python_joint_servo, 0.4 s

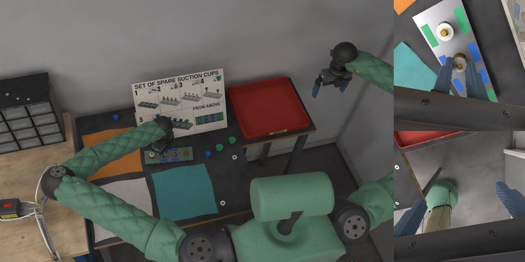R joints 132 74 -114 120 -72 99 -135, 600 -434 1269, 0 0 -100, 0 -100 0, 110. L joints 88 50 -106 112 81 -74 108, 703 221 899, 0 0 -100, 71 -71 0, 21. Torso joints 732. Base. Camera -329 409 2602, 54 -18 -82, -26 -96 4
right.servo_j([2.310, 1.291, -1.994, 2.090, -1.262, 1.725, -2.361])
right.gripper.move(0.110)
left.servo_j([1.529, 0.868, -1.852, 1.948, 1.416, -1.289, 1.893])
left.gripper.move(0.021)
torso.move(0.732)
base.move(0.000, 0.000, 0.000)

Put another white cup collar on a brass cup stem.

left.servo_j([1.523, 0.867, -1.853, 1.945, 1.411, -1.285, 1.893])
left.gripper.move(0.000)
